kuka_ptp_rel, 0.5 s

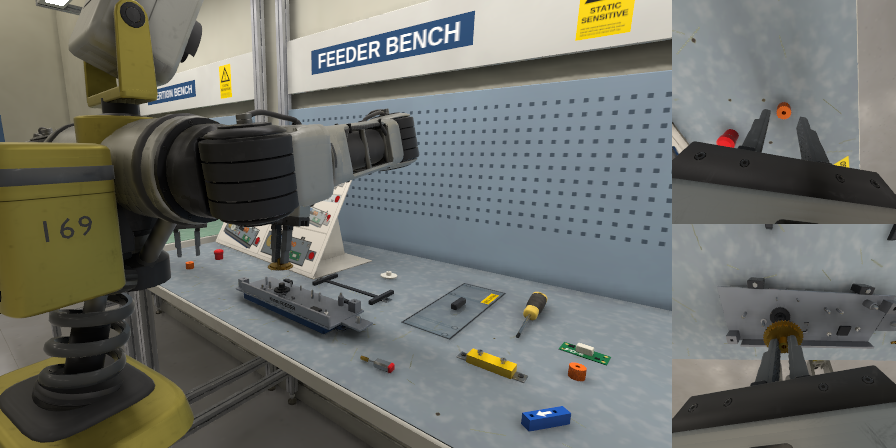R joints 98 6 -100 88 -72 85 72, 373 38 107, -18 -3 -98, 14 -99 1, 12. L joints 107 75 -121 96 -87 74 -108, 412 429 50, 0 0 -100, -78 62 0, 38. Torso joints 425. Base. Camera -221 -506 343, 82 54 -20, 55 -83 0

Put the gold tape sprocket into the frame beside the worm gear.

R: PTP_REL {A1 -4.98, A2 -11.90, A3 -1.78, A4 -16.75, A5 -1.54, A6 -1.06, A7 -3.49}
R: GRIP(0.0)
